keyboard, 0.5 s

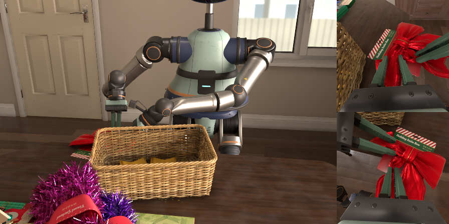R -205 598 1169, 0 84 -54, -100 0 -1, 6. L -195 600 1093, -78 62 -10, -11 2 99, 30. Camera 618, 0 39 92, 100 1 0

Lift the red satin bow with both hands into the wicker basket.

R> d1 r12 w7 q1 L> d3 r13 w8 q2 l1 x19
